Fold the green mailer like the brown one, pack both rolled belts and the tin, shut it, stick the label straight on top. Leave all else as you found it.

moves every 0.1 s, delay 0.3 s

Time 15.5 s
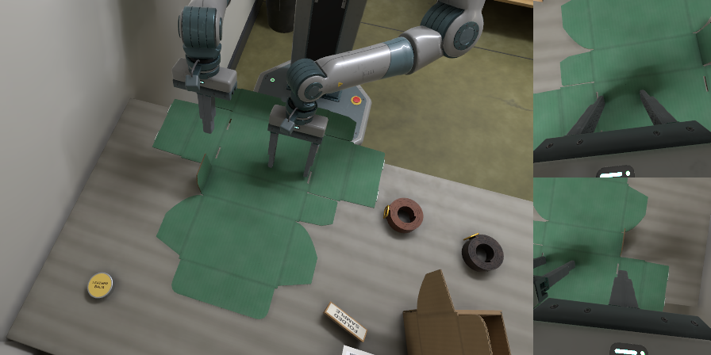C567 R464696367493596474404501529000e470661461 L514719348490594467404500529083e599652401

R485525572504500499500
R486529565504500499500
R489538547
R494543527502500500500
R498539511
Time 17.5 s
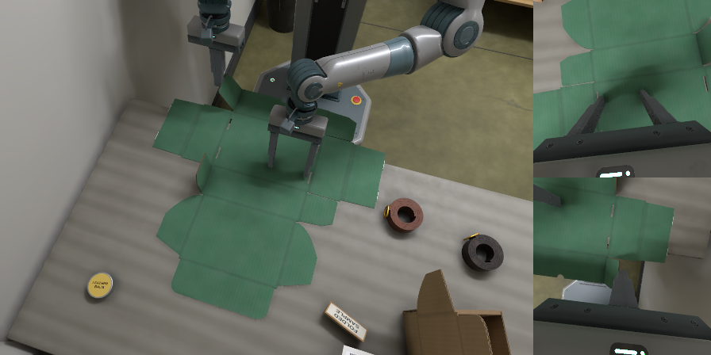C567 R469705405493598480404499529000e472665499 L514719348490594467404500530083e599652401

R534526490
R527532492
R518534495
R510530498
R505518500
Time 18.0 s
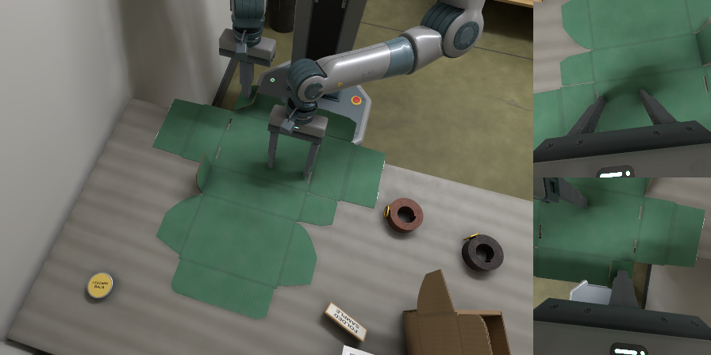C567 R487711399493598480404499529000e484666494 L514719348490594467404500530083e599652401

R502508500
hold
R502502500
hold
hold
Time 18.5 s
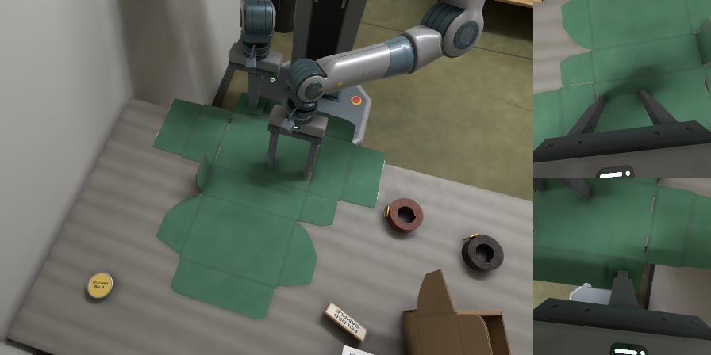C567 R490720398493598480404499529000e487666495 L514719348490594467404500530083e599652401

R499478501
R496454502498500500500
R489435503491500502500
R481434506485500505500
R465450513486500504500
R450470517491500503500e462494530
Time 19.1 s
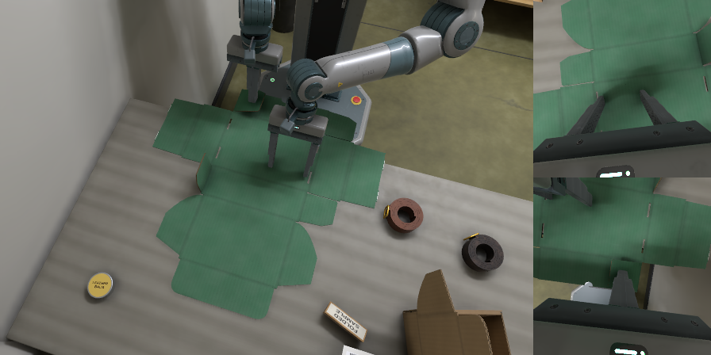C567 R490711398493597478404500529000e487666494 L514719348490594467404500530083e599652401

R441496517493500502500
R442516513490500504500
R455532507484500505500
R469540501478500507500
R480545497475500508500
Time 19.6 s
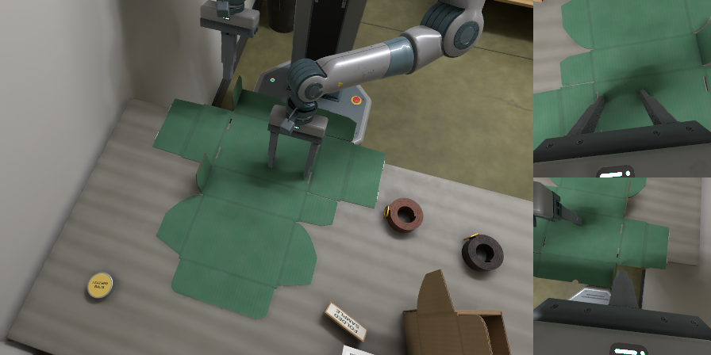C567 R472696403489592462404500529000e476664506 L514719348490594467404500530083e599652401

R484552496475500509500
R488556496478500507500
R493555494486500505500
R495544489493500502500
R495526480
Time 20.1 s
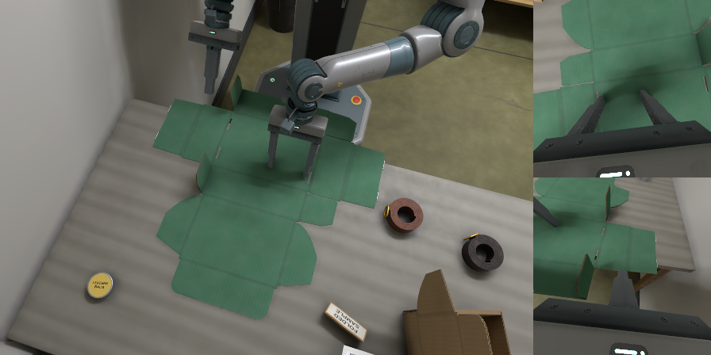C567 R459716403480574436404500529000e473657529 L514719348490594467404500530083e599652401

R494506477
R496486482500500500500
R501473491
R507467496
R514467495
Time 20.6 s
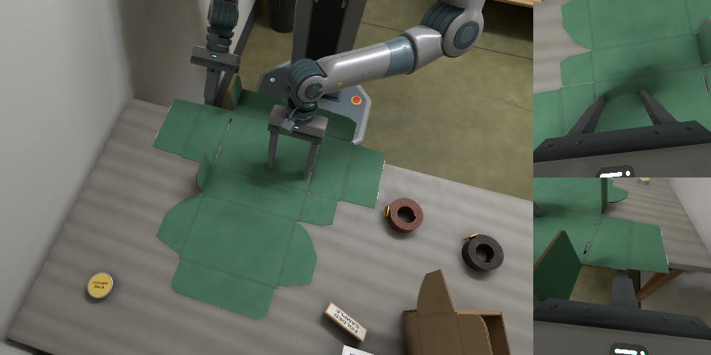C567 R456729396478567429404500529000e477659526 L514719348490594467404500530083e599652401

R521469493
R526473491
R531479489
R534486488
R536493487e528504490
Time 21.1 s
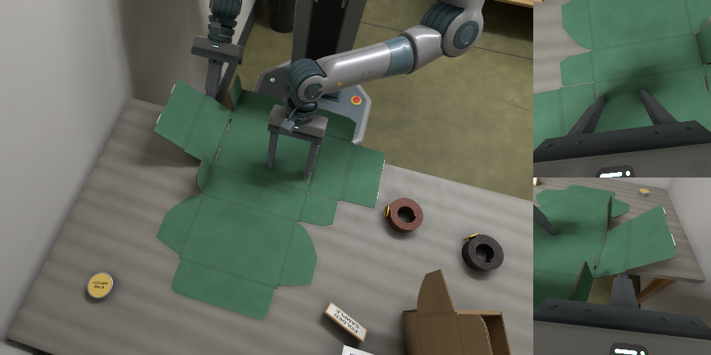C567 R460716394478567429404500529000e478659526 L514719347490594467404500529083e599652401

R532498489
R521501493
hold
hold
hold
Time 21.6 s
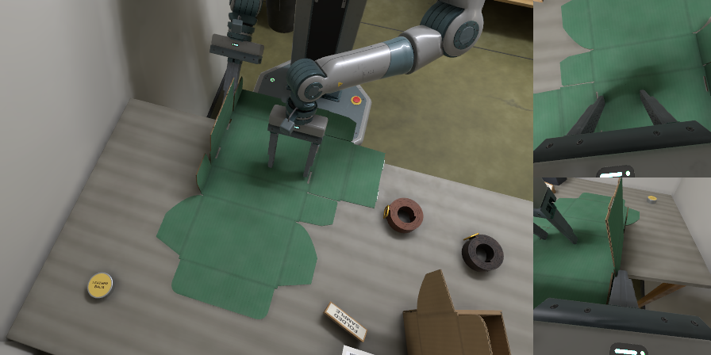C567 R473711390478567429405500530000e489661522 L514719347490594467404500529083e599652401

R488497512
R475494524
R472485536504500499500
R482473537508500497500
R494460526513500496500e484499501 L502505501
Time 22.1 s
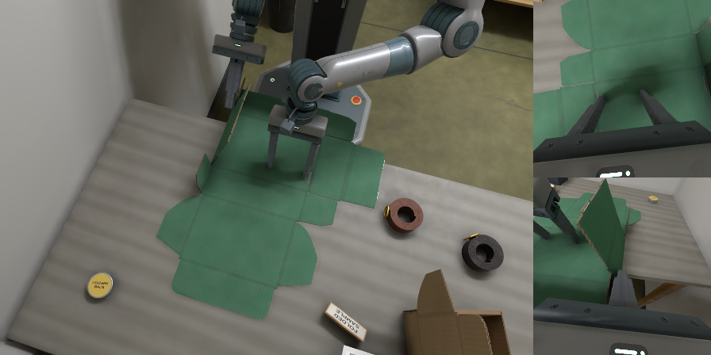C567 R473711391478567429405500530000e491661522 L514719347490594467404500529083e599652401

R504452513518500494510e491510473 L502500501501500500491
R517459490519500494500 L506487496502500499500
R530473469517500494517 L512473489504500499480
R540488452515500496500 L523469476507500498500
R543496445513500496522 L535481467510500497480
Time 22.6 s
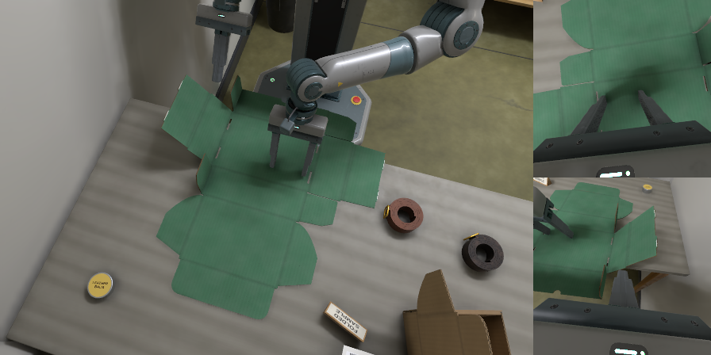C567 R467697403482579441404500530010e481659528 L514719348490594467404500529074e599652401

R537506442511500497500 L543494460512500496500
R525518441510500497527 L546500458513500496479e512476468
R510532443508499498500 L545501458513500496500
R497541447506499498518 L545501458513500496487
R490547454504500498500 L541507462512500496500
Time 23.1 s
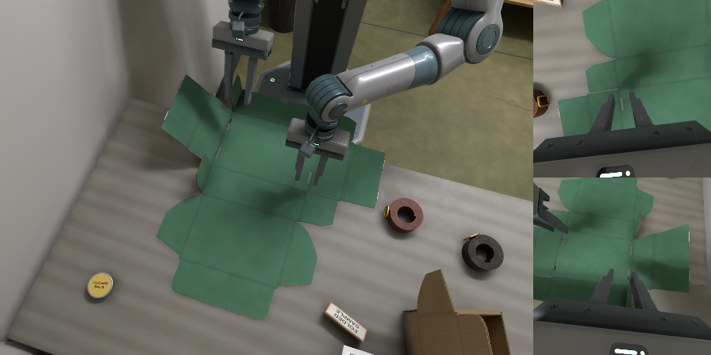C567 R483694381487590459405500530054e490666491 L527711335494598480404500529019e604646392

R489548461503500498500 L536515467510500496500
R492542474 L525516478507500497500
R495532488
R498522498 L504502498
R499515502
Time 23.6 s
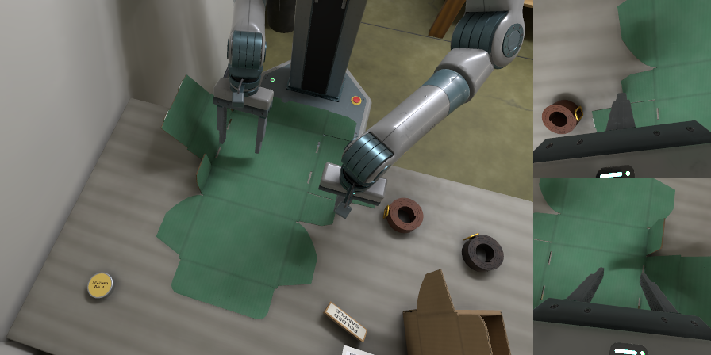C567 R482713359489594468404499529084e490664467 L545715318499600498404500530000e605636380

R499510502
hold
hold
hold
hold
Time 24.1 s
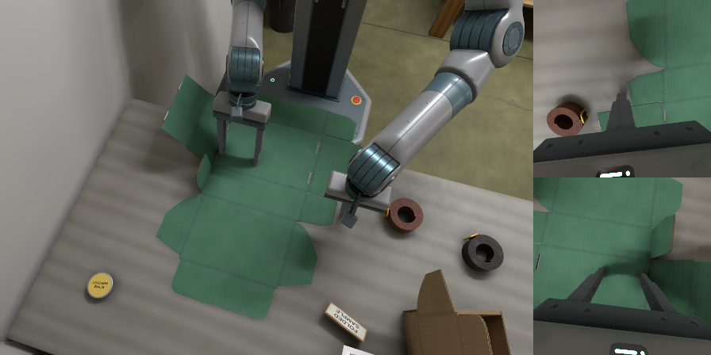C567 R481719357490594466404500529084e489663464 L547717317500600500404500530000e603634378

hold
hold
hold
L499500499
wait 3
R499510502 L499504500
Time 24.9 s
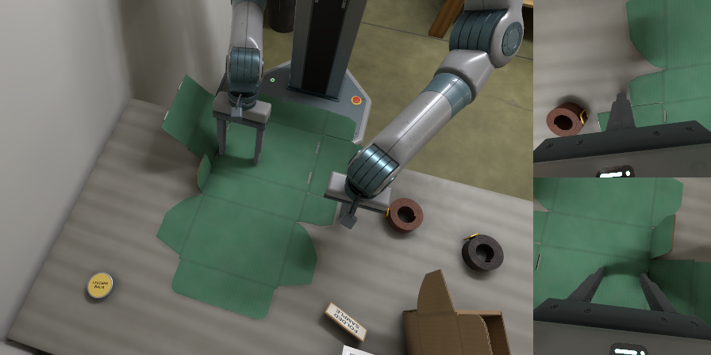C567 R481719357490594467404500529084e489663464 L547717316500600500404500530000e603634378

L498508500
L497512500500499500500
L496511501
L493508502
L489502504
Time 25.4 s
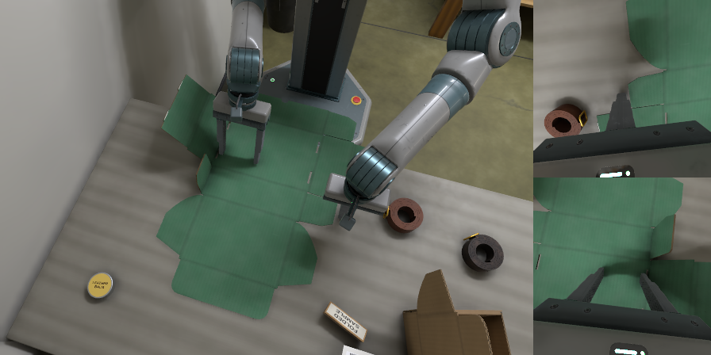C567 R481719357490594467404500529084e489663464 L547719316500600500404500530000e602634378

L488495504
L490487503
L489476503
L484467505
L475463508
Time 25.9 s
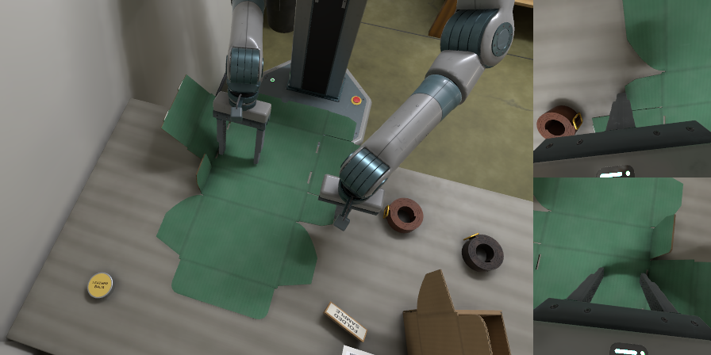C567 R481719357490594467404500529084e489663464 L545720316501600500404501528000e599635378

L465465512
L454476515
L447489518
L445504518
L450508514
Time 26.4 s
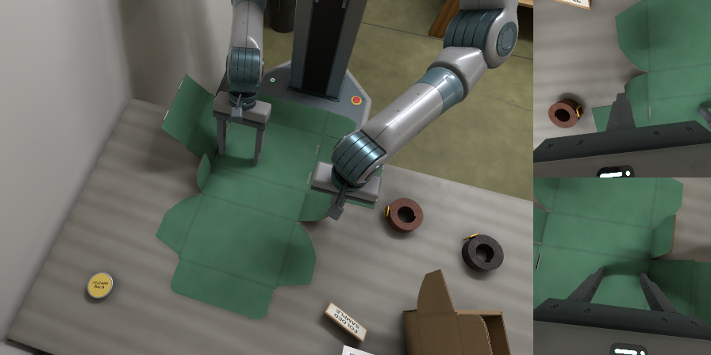C567 R481719357490594467404500529084e489663464 L538706318502600499404502528000e599633376

L457519514
L464528512
L474535509
L483534506
L492524503
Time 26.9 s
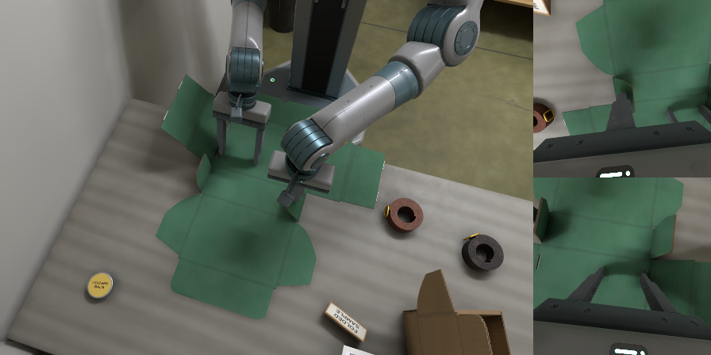C567 R481719357490594467404500529084e489663464 L516709325501600500404501529000e582632378

hold
hold
hold
L502481500499500501500e516501494
L505457499497500502500
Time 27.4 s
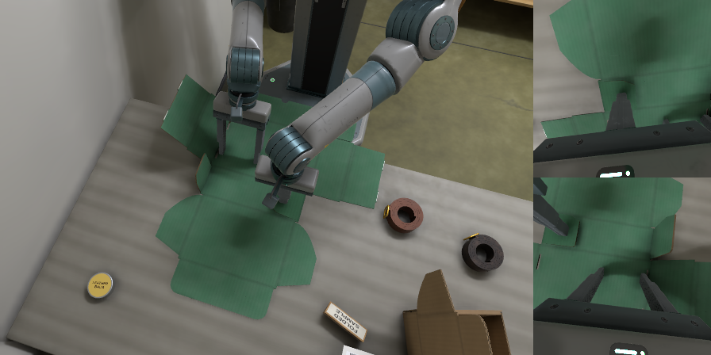C567 R481719357490594466404500529084e489663464 L510718327500600500404501529000e572632381

L511442499491500503500
L517444502486500504500
L523454509484500505500
L532468523486500505500
L542483538489500503500
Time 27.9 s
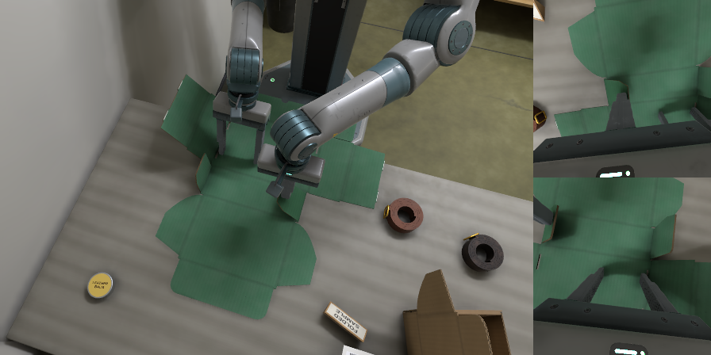C567 R481719357490594467404500529084e489663464 L512705326498600493404500529000e581633379

L550497549493500502500
L552505553496500501500e565519532
L554512554e563514533
L554516554501500499500e560510533
L554520553e557506535
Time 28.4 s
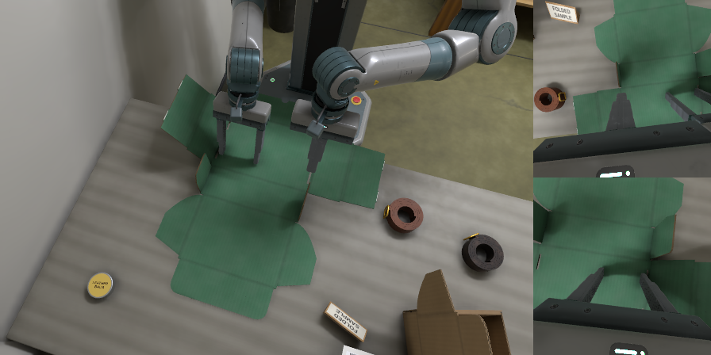C567 R481719357490594467404500529084e489663464 L528695340492597475404500529000e607643387

L553522552504500498500
L553524551504500498500
L549527547504500498500
L538536536503500499500
L523543522
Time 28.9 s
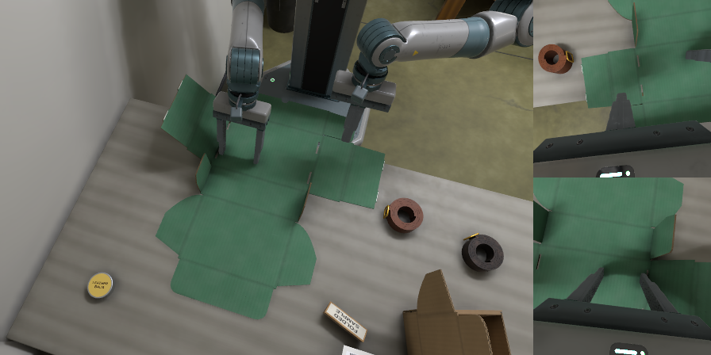C567 R481719357490594467404500529084e489663464 L551703363493597476404500529000e634647403

L509541510
L500531504
L492517503
L488505504
L489494504
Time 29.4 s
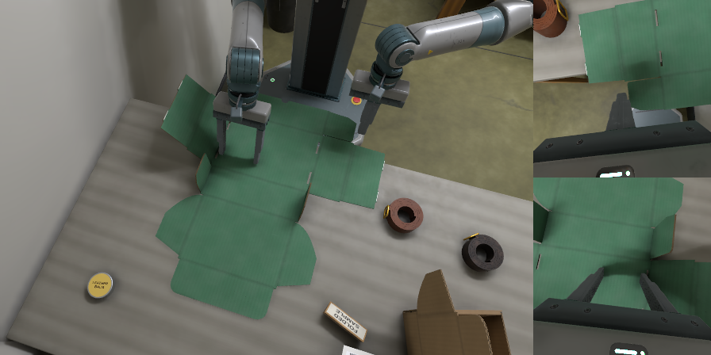C567 R481719357490594467404500529084e489663464 L564719375494598480404500529000e648647416

L492485503
L491477502e498497491
L489472502
L484466504
L477464506
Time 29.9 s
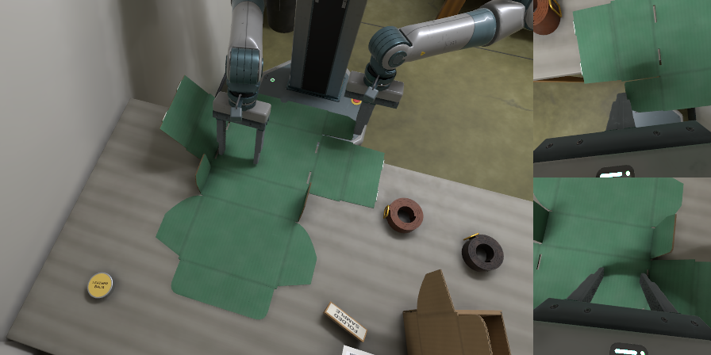C567 R481719357490594467404500529084e489663464 L562720376495598480404501529000e645649417

L468468508500500501500
L460477510
L454489512
L453499514
L456507514
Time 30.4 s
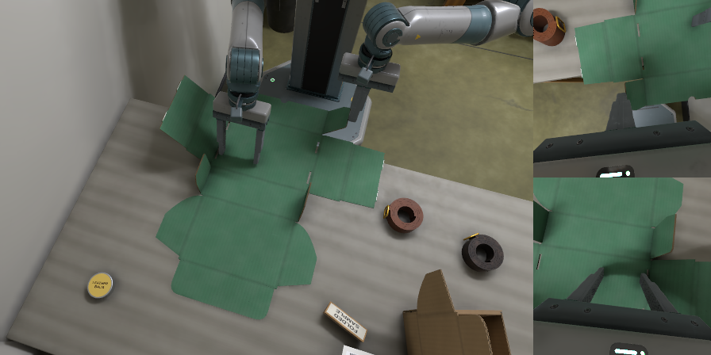C567 R481719357490594466404500529084e489663464 L554706378495598480404501529000e640649413

L459515513e462511504
L465524512e469509505
L471531510
L480534507
L488531504
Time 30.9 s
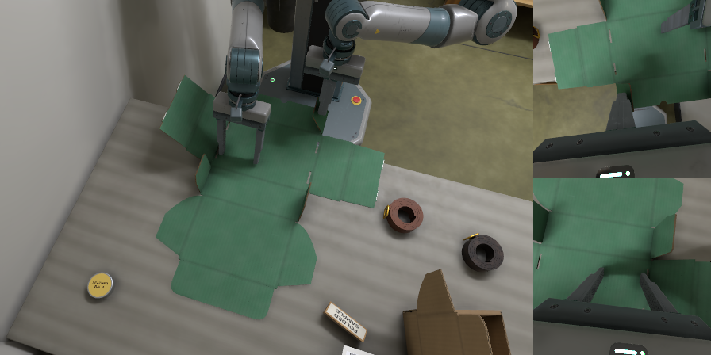C567 R481719357490594467404500529084e489663464 L535708384494598480404500529000e622656413

L495521502
hold
hold
hold
L501477500
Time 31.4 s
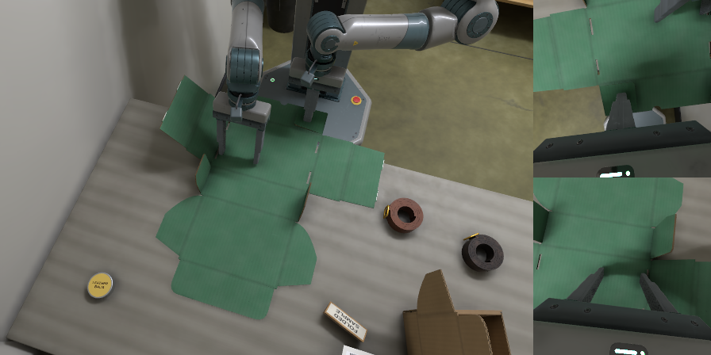C567 R481719357490594466404500529084e489663464 L528720386494598480404500529000e615658416

L504453499498500501500
L510435496491500503500e514494490
L520435494485500505500e526492493
L536450490486500504500e541489494
L551470486491500502500e555484497
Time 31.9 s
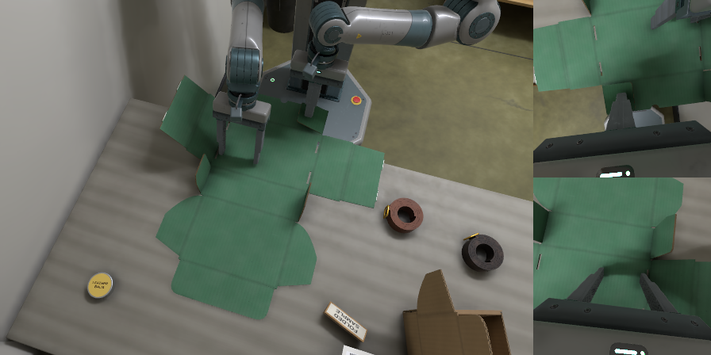C567 R481719357490594467404500529084e489663464 L529710386493597478404500529000e615658415

L558496480492500502500e566480503
L555517478489500503500e569479514
L541538478481499506500e561485530
L527550480473499508500e545493543
L516558484471500509500e527501547
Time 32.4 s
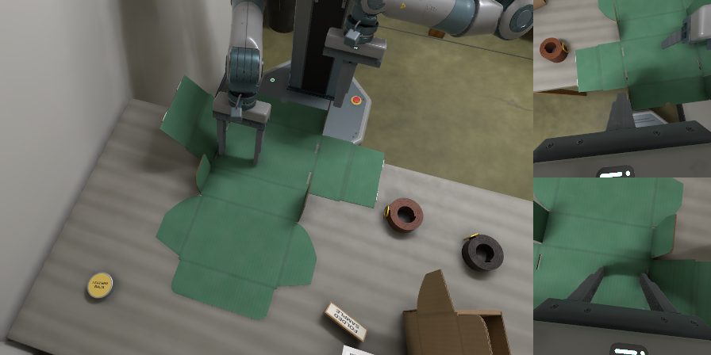C567 R481719357490594467404500529084e489663464 L547696380488592462404500529000e634652413

L510560489474501508500e511507544
L504557491483501505500e497510529
L499550491491501502500e487511514
L494532483
L491513477
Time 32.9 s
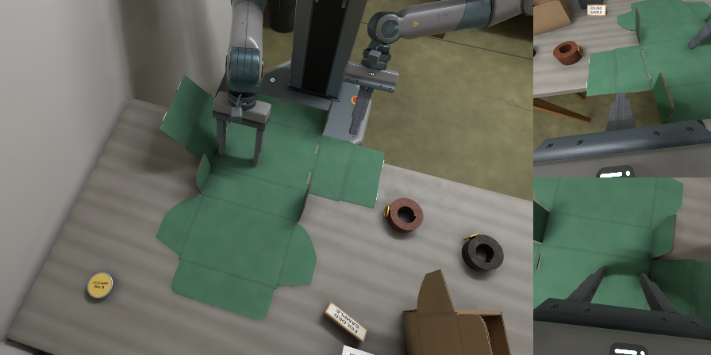C567 R481719357490594466404500529084e489663464 L558719372480571432404500528000e652650429

L492490480
L494476491
L492467500
L488466503e501498493
L481468505e494501494
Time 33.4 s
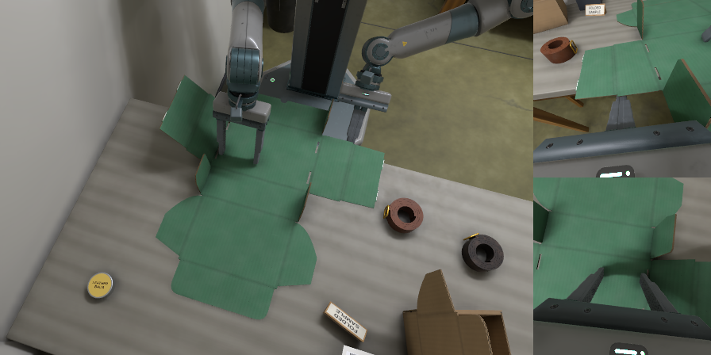C567 R481719357490594467404500529084e489663464 L556727365479567429404500529000e647653430

L475472507e487505495
L469477508
L465483510
L464491510
L465497510
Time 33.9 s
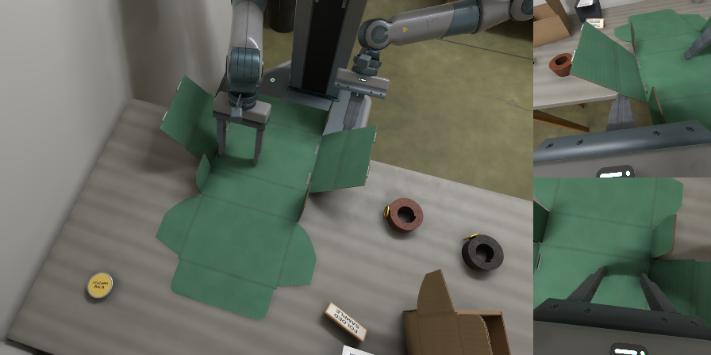C567 R481719357490594466404500529084e489663464 L550714366479567429404500529000e646652428

L475500507
hold
L493499502
hold
hold
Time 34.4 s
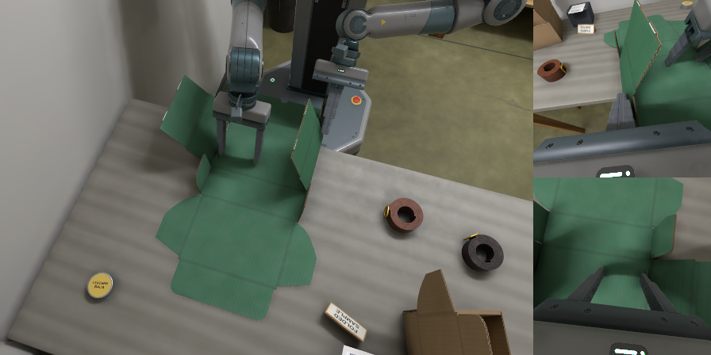C567 R481719357490594466404500529084e489663464 L537711370480567429404501528000e635658430

L497499501
hold
L501499502e505497497
L517498503e521492499
L535496509500501500500e537486502
L542494525500504497500e545484509
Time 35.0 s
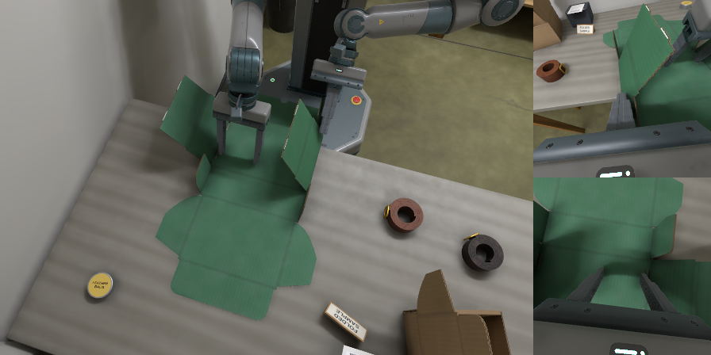C567 R481719357490594466404500529084e489663464 L537711370480567429404501528000e634658430

L536490542500509493500
L523488558500515486500
L513487566499521480510e517494513
L501490566499524476507e501501508
L489495560499527474500e486508503
